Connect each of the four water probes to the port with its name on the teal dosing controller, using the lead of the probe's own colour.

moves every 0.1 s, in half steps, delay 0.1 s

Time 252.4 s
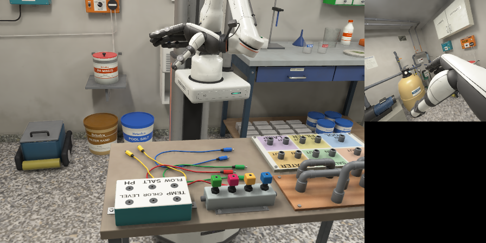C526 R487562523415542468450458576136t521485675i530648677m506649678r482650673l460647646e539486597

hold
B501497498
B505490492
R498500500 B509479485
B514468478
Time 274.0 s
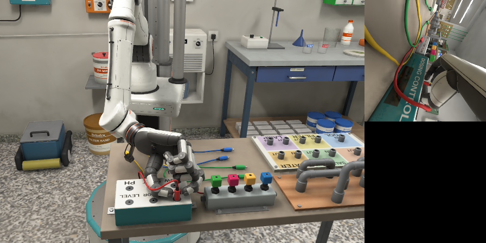C526 R501618397516534407599489514006t524547655i525587657m509562605r486557593l470555585e458512512

R497488522t500497500i499502500
R493480542
R494470564504502498500
R499468574508506497500
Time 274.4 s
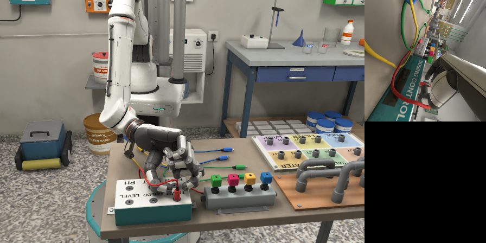C526 R501616403516534407599489513010t524544655i525589657m509562605r486557593l470555585e458506517

R508476559517510491500
R516492533527514488500
R519500519531516486500
R519498517531516484500
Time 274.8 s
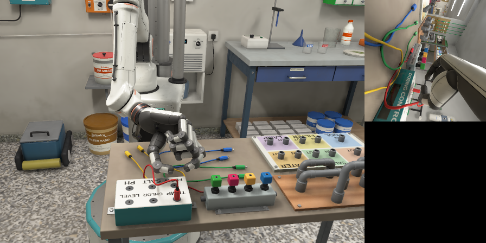C526 R503613413512547412598481503010t524544655i525589657m509562605r486557593l470555585e460499526

R521500517531516484500
R521500515529516486500
R521500515529516486500
R523500515531516486500
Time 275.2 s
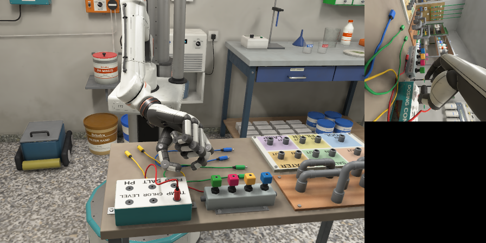C526 R507614417508564424595471485010t524544655i525589657m509562605r486557593l470555585e463496531

R523500517529516486500
R523500517529514484500
R523500517529514484500
R523500517529516486500
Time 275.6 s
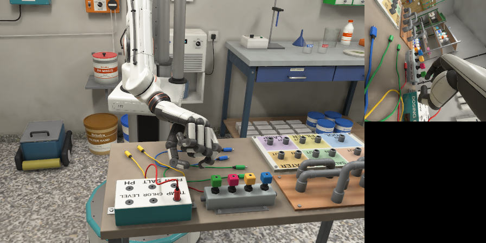C526 R512616421508579440588466467010t524544655i525589657m509562605r486557593l470555585e465495534

R525502520529516486500
R525502520529516486500
R525502520531516486500
R525500522529516486500
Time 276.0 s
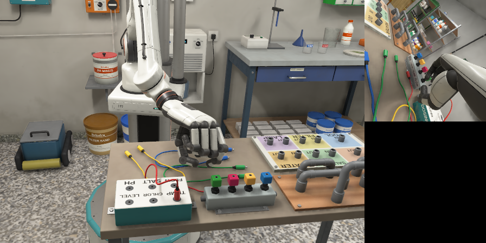C526 R518617426511590458579467449010t524544655i525589657m509562605r486557593l470555585e467494536

R527502524529516484500
R527504524529516484500
R529506522531516484500
R531506522531514486500
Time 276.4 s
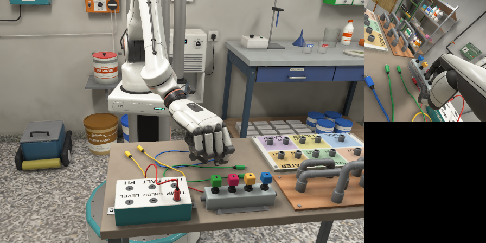C526 R525619431517596477568472433010t524544655i525589657m509562605r486557593l470555585e469494536

R533510522529516486500
R533514520529516484500
R533520520529516484500
R531524516529514486500
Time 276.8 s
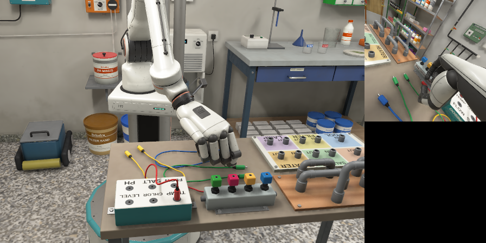C526 R533622436527596496557481420010t524544655i525589657m509562605r486557593l470555585e472496533

R527520512523512489500
R518516507515508491500
R508506504506506494500
hold
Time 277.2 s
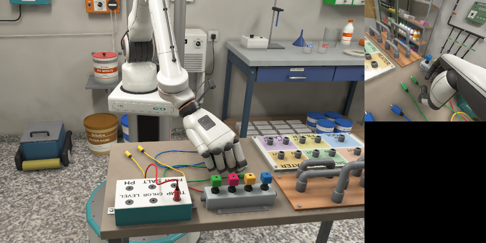C526 R539627439534594509549490414010t524544655i525589657m509562605r486557593l470555585e474499530

R500496502500500500500
hold
hold
hold
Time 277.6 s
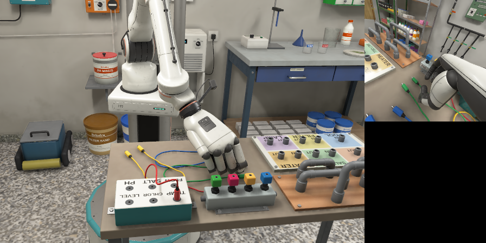C526 R539627439534594509549490413010t524544655i525589657m509562605r486557593l470555585e474499530

hold
R498496502
R498494502
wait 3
R512504505
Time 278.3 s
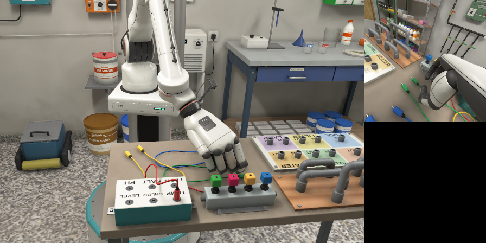C526 R539626439534594509549490413010t524544655i525589657m509562605r486557593l470555585e474498530

R526510508
R537518510
R541522513
R533526510
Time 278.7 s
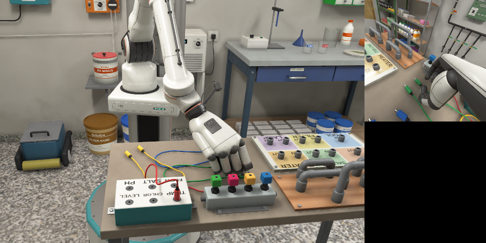C526 R545630440534594509549491413010t524544655i525589657m509562605r486557593l470555585e477501528

R520526505
R506520502
R500516502
R498508502
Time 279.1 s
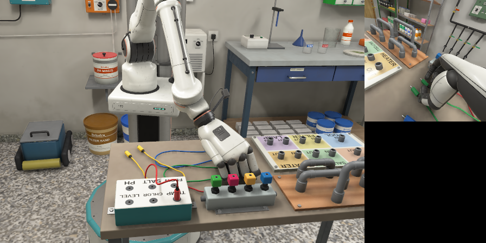C526 R549635441534594509549491413010t524544655i525589657m509562605r486557593l470555585e480503525

R498504502
hold
Rt500504501i501497500
Rt500506501i501495500
